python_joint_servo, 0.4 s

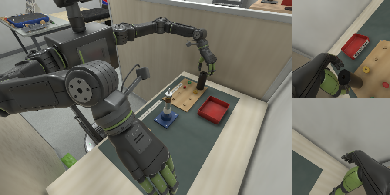R joints 108 36 -91 66 -99 73 -149, 653 -243 310, 0 0 -100, 100 0 0, 96, tips 15 -12 123, 21 106 124, 4 106 125, -13 107 122, -28 104 102. L joints 79 79 -78 85 97 -54 -16, 514 468 141, 2 0 -100, -95 32 -2, 52, tips 15 -12 124, 24 -79 125, 7 -80 125, -10 -40 61, -21 -39 55. Torso joints 328. Base. Camera 739 -344 645, -49 55 -68, 77 64 -3
right.servo_j([1.889, 0.625, -1.585, 1.148, -1.733, 1.277, -2.593])
right.gripper.move(0.096)
right.move_thumb(0.015, -0.012, 0.123)
right.move_index(0.021, 0.106, 0.124)
right.move_middle(0.004, 0.106, 0.125)
right.move_ring(-0.013, 0.107, 0.122)
right.move_little(-0.028, 0.104, 0.102)
left.servo_j([1.384, 1.374, -1.370, 1.487, 1.696, -0.935, -0.274])
left.gripper.move(0.052)
left.move_thumb(0.015, -0.012, 0.124)
left.move_index(0.024, -0.079, 0.125)
left.move_middle(0.007, -0.080, 0.125)
left.move_ring(-0.010, -0.040, 0.061)
left.move_little(-0.021, -0.039, 0.055)
torso.move(0.328)
base.move(0.000, 0.000, 0.000)

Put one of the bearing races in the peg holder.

right.servo_j([1.889, 0.625, -1.585, 1.147, -1.733, 1.277, -2.593])
left.servo_j([1.453, 1.345, -1.321, 1.723, 1.529, -1.042, 0.050])
left.gripper.move(0.038)
left.move_thumb(0.015, -0.020, 0.124)
left.move_index(0.024, -0.073, 0.125)
left.move_middle(0.007, -0.074, 0.125)
left.move_ring(-0.010, -0.040, 0.066)
left.move_little(-0.021, -0.039, 0.059)
